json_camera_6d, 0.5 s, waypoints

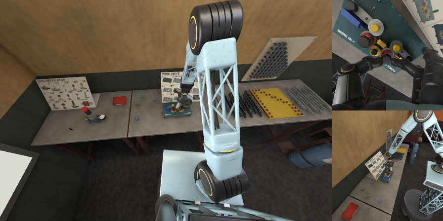R 140 -34 1005, -1 57 82, 71 -58 40, 18, tips 0 -23 159, 30 98 175, 0 18 161, -30 95 177. Base. Camera 1769, 0 -56 -83
{"arm": {"position": [0.140, -0.034, 1.005], "rotation": [-0.704, -0.585, 0.402, 0.710, -0.577, 0.405], "gripper": 0.018, "thumb": [0.000, -0.023, 0.159], "index": [0.030, 0.098, 0.175], "middle": [0.000, 0.018, 0.161], "ring": [-0.030, 0.095, 0.177]}, "base": [0.000, 0.000, 0.000]}

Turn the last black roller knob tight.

{"arm": {"position": [0.143, -0.032, 1.006], "rotation": [0.172, -0.810, 0.560, 0.985, 0.141, -0.099], "gripper": 0.002, "thumb": [0.000, -0.010, 0.151], "index": [0.030, 0.095, 0.176], "middle": [0.000, -0.003, 0.148], "ring": [-0.030, 0.095, 0.176]}, "base": [0.000, 0.000, 0.000]}
